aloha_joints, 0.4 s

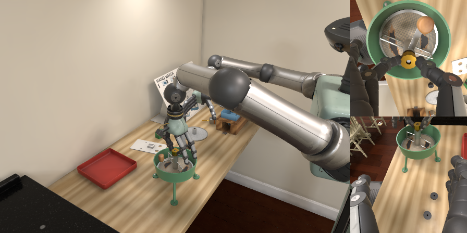R joints 80 46 -67 85 -68 42 136, 576 -91 215, -12 87 -48, 99 11 -5, 126, tips 0 -75 145, 23 74 147, 0 74 147, -23 74 147. L joints 124 20 -122 87 -72 32 -47, 585 139 175, 0 1 -100, 93 -36 0, 19, tips 0 19 144, 23 -78 145, 0 -17 146, -23 -78 145. Torso joints 644. Camera 250 918 771, 35 -81 -47, -92 -39 -1
[2.157, 0.341, -2.129, 1.518, -1.265, 0.557, -0.828, 0.15, 0.000, 0.019, 0.144, 0.023, -0.078, 0.145, 0.000, -0.017, 0.146, -0.023, -0.078, 0.145, 1.389, 0.802, -1.165, 1.483, -1.181, 0.731, 2.377, 1.00, 0.000, -0.075, 0.145, 0.023, 0.074, 0.147, 0.000, 0.074, 0.147, -0.023, 0.074, 0.147, 0.644]

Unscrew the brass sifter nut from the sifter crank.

[2.156, 0.346, -2.124, 1.514, -1.271, 0.552, 0.098, 0.03, 0.000, -0.016, 0.124, 0.023, -0.078, 0.145, 0.000, 0.031, 0.110, -0.023, -0.078, 0.145, 1.390, 0.801, -1.165, 1.482, -1.182, 0.731, 2.377, 1.00, 0.000, -0.075, 0.145, 0.023, 0.074, 0.147, 0.000, 0.074, 0.147, -0.023, 0.074, 0.147, 0.644]
